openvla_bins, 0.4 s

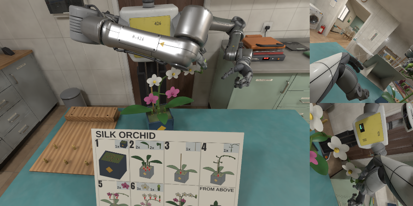R 181 -147 585, 62 47 62, -26 -63 73, 1, tips 16 37 134, 17 60 135, 7 49 68, -11 47 60. L 359 -108 728, -86 50 -14, -43 -55 71, 61, tips 12 -12 134, 25 -90 135, 6 -89 135, -11 -44 71. Base. Camera 593, -5 -77 -63

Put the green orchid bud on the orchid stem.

128 130 130 126 127 129 0 128 128 128 128 128 128 128 128 128 128 128 128 128 128 128 128 128 128 151 128 128 128 128 128 128 128 128 128 128 128 128 128 128 128
